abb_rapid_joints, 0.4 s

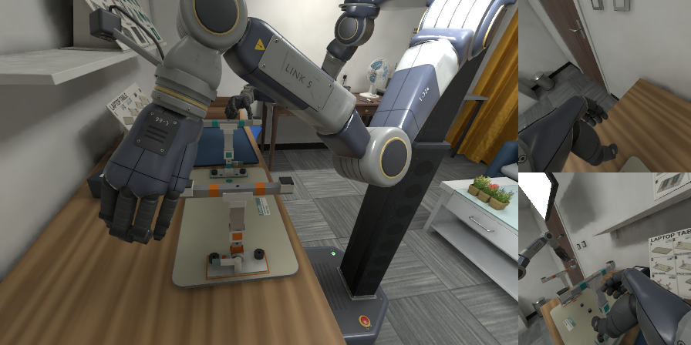R joints 47 26 -11 62 85 -105 -36, 447 -243 1015, -22 87 -43, 87 37 31, 48, tips 15 15 124, 21 79 126, 4 79 125, -12 79 121, -28 81 109. L joints 35 54 -25 72 7 -96 67, 611 421 1096, 24 -28 -93, -30 -93 21, 48, tips 15 -15 124, 21 -79 126, 4 -79 125, -12 -79 122, -27 -81 109. Torso joints 709. Base. Camera 492 679 1298, -12 -85 -51, -99 10 5
T_ROB_R: MoveAbsJ [46.6,25.9,-11.1,61.9,84.9,-105.3,-36.5], vmax, fine, tool0;
T_ROB_R: g_MoveTo 48.5;
T_ROB_R: Set_thumb [14.9,15.3,124.3];
T_ROB_R: Set_index [21.0,78.5,125.6];
T_ROB_R: Set_middle [4.0,79.1,125.1];
T_ROB_R: Set_ring [-12.2,78.8,121.2];
T_ROB_R: Set_little [-27.8,81.1,109.2];
T_ROB_L: MoveAbsJ [35.1,54.1,-24.8,72.2,6.6,-95.9,67.4], vmax, fine, tool0;
T_ROB_L: g_MoveTo 48.3;
T_ROB_L: Set_thumb [15.1,-15.3,124.1];
T_ROB_L: Set_index [20.7,-78.6,125.7];
T_ROB_L: Set_middle [4.1,-78.6,125.4];
T_ROB_L: Set_ring [-12.2,-79.4,121.8];
T_ROB_L: Set_little [-27.4,-80.9,109.4];
Set_torso [708.8];
Set_base [0.0,0.0,0.0];

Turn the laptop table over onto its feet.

T_ROB_R: MoveAbsJ [46.9,26.2,-11.0,61.3,85.0,-105.7,-36.8], vmax, fine, tool0;
T_ROB_R: g_MoveTo 48.7;
T_ROB_R: Set_thumb [15.0,15.1,124.3];
T_ROB_R: Set_index [21.0,78.6,125.5];
T_ROB_R: Set_ring [-12.2,79.0,121.2];
T_ROB_R: Set_little [-27.0,81.4,109.1];
T_ROB_L: MoveAbsJ [34.9,53.9,-25.0,72.9,6.4,-96.5,67.7], vmax, fine, tool0;
T_ROB_L: g_MoveTo 48.0;
T_ROB_L: Set_thumb [15.2,-15.2,124.1];
T_ROB_L: Set_index [20.7,-78.7,125.7];
T_ROB_L: Set_middle [4.1,-77.9,125.4];
T_ROB_L: Set_ring [-12.2,-79.6,121.8];
T_ROB_L: Set_little [-27.3,-81.1,109.4];
Set_base [4.4,27.8,-0.6];
